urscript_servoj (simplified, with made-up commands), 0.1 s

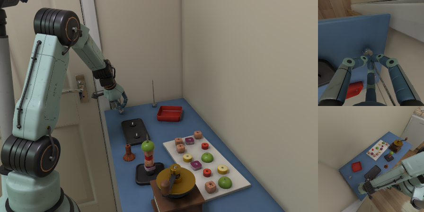R joints -44 17 112 -25 20 24, 385 378 45, 34 28 -90, 69 57 44, 1, tips 0 -8 146, 8 4 147, -7 4 146. Torso joints 203. Base. Camera -15 -738 605, 43 79 -44, 86 -51 -5
servoj([-0.7746, 0.2909, 1.9478, -0.4357, 0.3448, 0.4252])
rq_move(253)
set_thumb([0.000, -0.008, 0.146])
set_index([0.008, 0.004, 0.147])
set_middle([-0.007, 0.004, 0.146])
set_torso([0.203])
set_base([0.000, 0.000, 0.0000])

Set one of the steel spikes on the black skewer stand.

servoj([-0.7741, 0.2808, 1.9441, -0.4098, 0.3553, 0.3908])
rq_move(255)
set_thumb([0.000, -0.005, 0.144])
set_index([0.002, 0.001, 0.144])
set_middle([-0.003, 0.003, 0.144])
